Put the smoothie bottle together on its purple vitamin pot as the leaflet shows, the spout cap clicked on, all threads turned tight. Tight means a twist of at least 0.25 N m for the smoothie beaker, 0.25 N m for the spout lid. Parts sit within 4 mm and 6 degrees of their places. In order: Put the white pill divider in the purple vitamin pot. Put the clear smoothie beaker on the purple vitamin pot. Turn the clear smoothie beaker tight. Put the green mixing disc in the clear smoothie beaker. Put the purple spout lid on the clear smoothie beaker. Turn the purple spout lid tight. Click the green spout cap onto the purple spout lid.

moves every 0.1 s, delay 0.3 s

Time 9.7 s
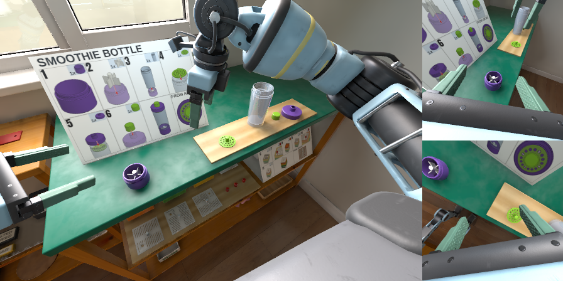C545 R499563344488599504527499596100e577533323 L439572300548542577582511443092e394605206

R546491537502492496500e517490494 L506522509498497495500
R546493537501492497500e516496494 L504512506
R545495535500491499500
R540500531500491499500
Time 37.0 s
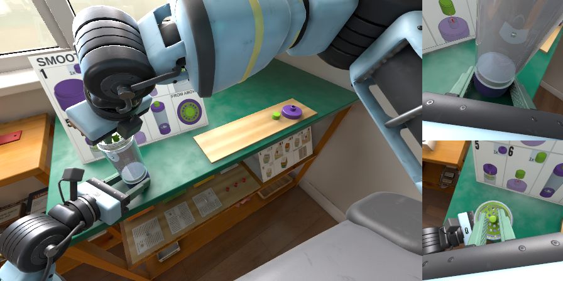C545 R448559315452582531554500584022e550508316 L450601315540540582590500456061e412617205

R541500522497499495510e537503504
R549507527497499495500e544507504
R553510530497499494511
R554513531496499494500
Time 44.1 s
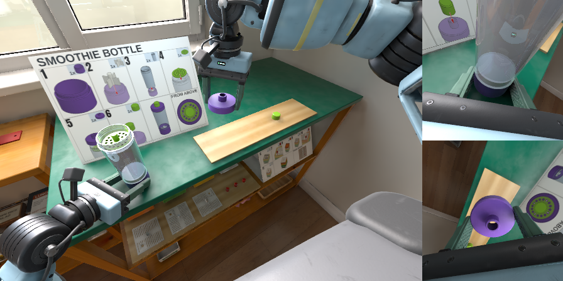C545 R502562345501600500403501525074e572517320 L450601315540540582590500456061e412617205

R445486471500471500500e448494492
R445486471500470500500e447492487
R446487472500470501500
R448492474501470501500
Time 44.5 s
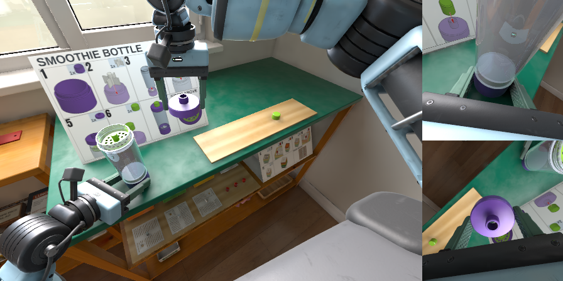C545 R478556332500600500402500481074e550514318 L450601315540540582590500456061e412617205

R453499477501470501500
R465506483501474500500
R478509489500481500500
R490507495500490501500
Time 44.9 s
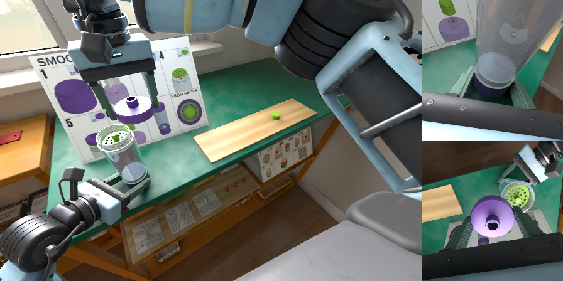C545 R456552321500600500420500440074e528513311 L450602315540540582590500456061e412617205

R497503499500496501500
hold
hold
R504504496
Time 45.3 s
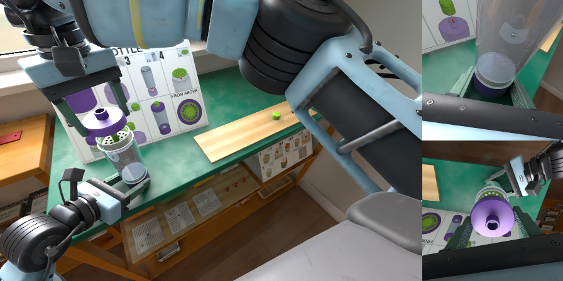C545 R447554316500600500437500423074e523515308 L450602315540540582590500456061e412617205

R508507493
R507508495
R503507498
R500508499
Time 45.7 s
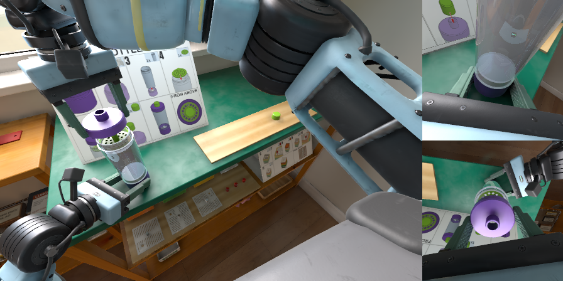C545 R448556315500600500437500422074e525515310 L450602315540540582590500456061e412617205

R500507500
hold
R500501501
R500500500
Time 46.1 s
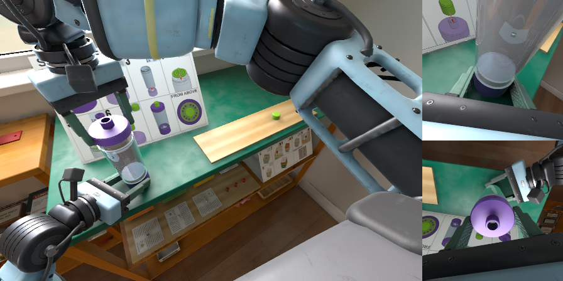C545 R449559314500600500437500422074e526517311 L450602315540540582590500456061e412617205

hold
R500500500
R500503500
R500506500500503500500
R500505500500514499500
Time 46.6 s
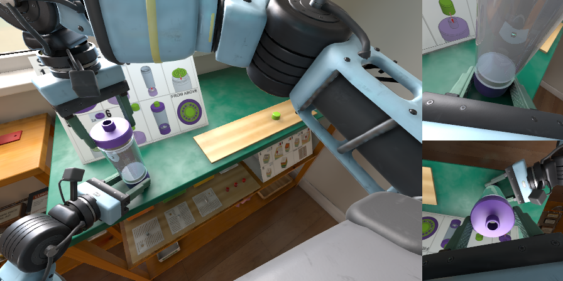C545 R450560314500600500437500422074e526517311 L450602315540540582590500456061e412617205

R500502500500528499500
R500502500500541500500e500493498
R500502500499550500500
R500502501499554500500
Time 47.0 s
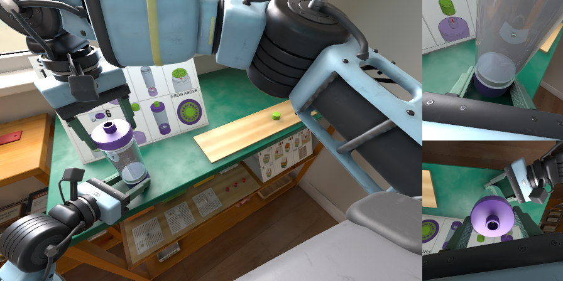C545 R449561314500600500427500432074e526517311 L450602315540540582590500456061e412617205

R500502500499555500500
R500502500499554500500
R500502500499555500500
R500502500499555500500e500491497
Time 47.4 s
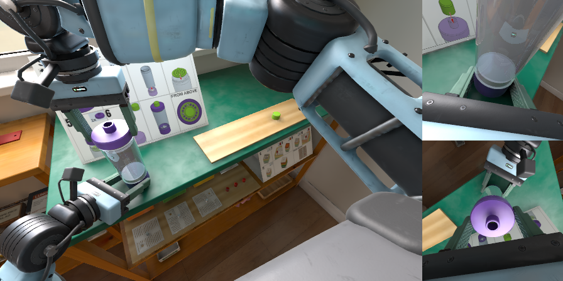C545 R449561315500600500400500497074e526514310 L450601315540541582590500456061e412617205

R500502500499555500500
R500502500500555500500
R500502500500555499500
R500502501499554500500
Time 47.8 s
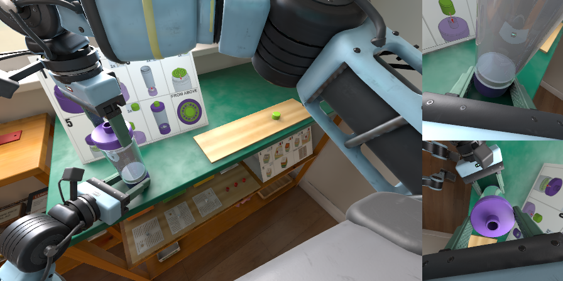C545 R449561315500600500429500570074e527511309 L450601315540541582590500456061e412617205

R500502501499554500500
R500502500499555500500e499489494
R500502500500555499500
R500502500500554499500
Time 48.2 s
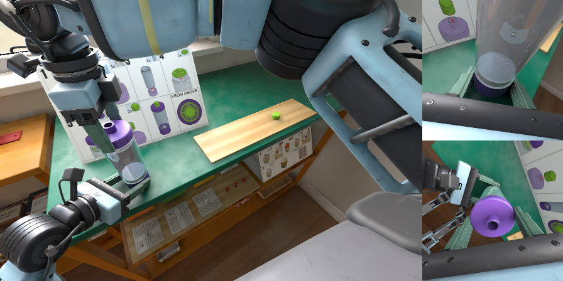C545 R449561315500600500501500600074e527508308 L450602315540541582590500456061e412617205

R500502500499554500500
R500502500499554500500
R500502500499554500500
R500502500499554500500e498489492
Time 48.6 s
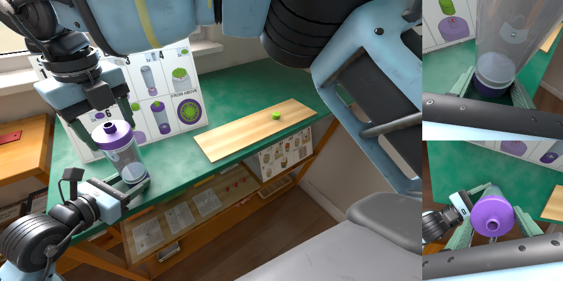C545 R449561315500600500573500569074e526504305 L450601315540541582590499456061e412617206

R500502500499554500500
R499502500499555500500
R499502500500554500500
R499502500500554500500
